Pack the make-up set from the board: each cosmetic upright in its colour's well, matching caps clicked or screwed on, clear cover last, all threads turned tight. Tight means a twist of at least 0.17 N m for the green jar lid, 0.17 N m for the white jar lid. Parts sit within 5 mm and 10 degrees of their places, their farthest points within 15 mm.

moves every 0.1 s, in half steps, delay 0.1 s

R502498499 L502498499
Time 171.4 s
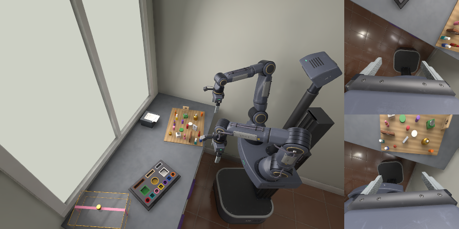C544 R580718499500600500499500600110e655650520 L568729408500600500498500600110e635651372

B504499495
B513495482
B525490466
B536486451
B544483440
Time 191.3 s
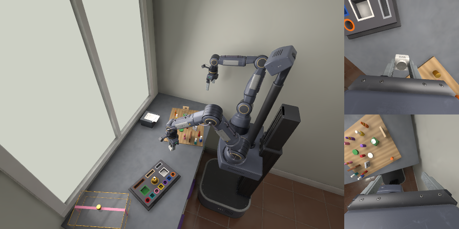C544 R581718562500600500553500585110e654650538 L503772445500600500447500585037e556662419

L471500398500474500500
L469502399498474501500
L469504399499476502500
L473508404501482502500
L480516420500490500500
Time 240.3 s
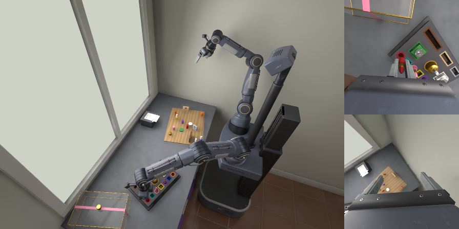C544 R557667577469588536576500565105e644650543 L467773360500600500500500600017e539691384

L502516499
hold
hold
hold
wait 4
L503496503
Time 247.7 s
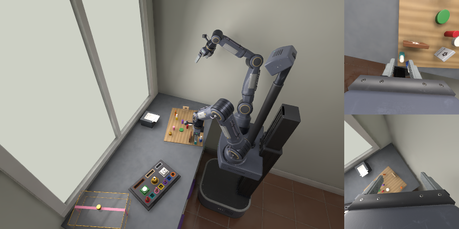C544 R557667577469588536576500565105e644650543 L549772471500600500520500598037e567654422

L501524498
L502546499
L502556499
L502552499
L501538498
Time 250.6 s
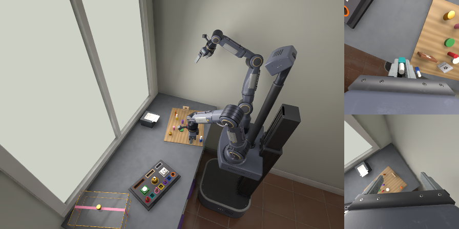C544 R557667577469588536576500565105e644650543 L536760452500600500496500600018e575651407

L437498411498474501500
L437500411498474501500
L437500411500474500500
L439500410500474500500
L439498412498474501500
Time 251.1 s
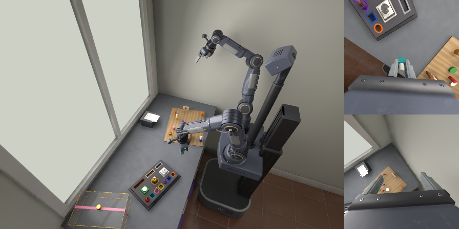C544 R557667577469588536576500565105e644650543 L519760428501600501472500596018e574653402

L439498412499474502500
L438498412501474502500
L439500412500476500500
L437500411500474500500
L439500412498474501500
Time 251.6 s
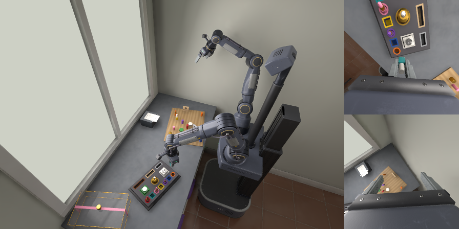C544 R557667577469588536576500565105e644650543 L502760404501600501451500587018e567657399

L437498411498474501500
L437498411499474502500
L439502412501474502500
L440506414500476500500
L441518416500480500500
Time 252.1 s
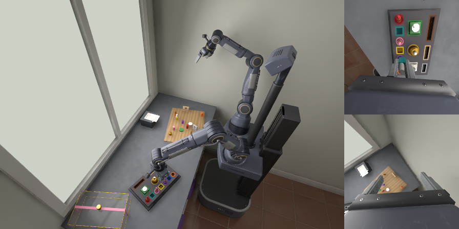C544 R557667577469588536576500565105e644650543 L485760381501600501431500572018e555666396

L444536421499486502500
L462552443
L481566472
L497560497
L503538503500500500500
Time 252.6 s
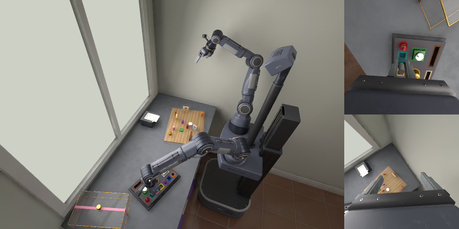C544 R557667577469588536576500565105e644650543 L475773366500600500425500566018e542682390

L502516501
hold
hold
hold
hold
L502498501
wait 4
L504496501
hold
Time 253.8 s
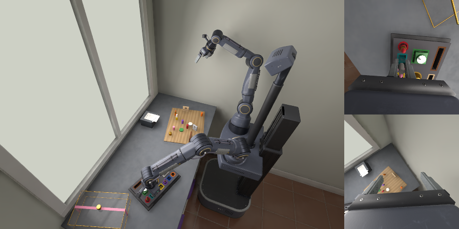C544 R557667577469588536576500565105e644650543 L475777366500600501425500566018e541684390

hold
L502498501
hold
L502500501
L500510500
L498520501498500501500
L498524501
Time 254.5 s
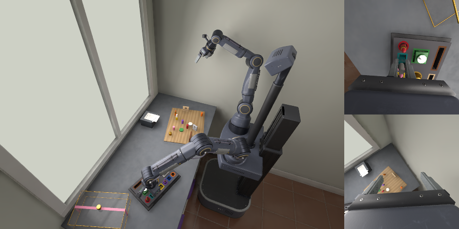C544 R557667577469588536576500565105e644650543 L475778366501600501425500566018e541684390

L500524500
L502518499
L501512502
hold
L502500501
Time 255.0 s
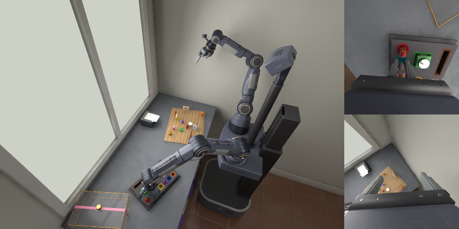C544 R557667577469588536576500565105e644650543 L474784366500600500425500566018e539687390

hold
hold
hold
L502500501500500500519
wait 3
L502498499
hold
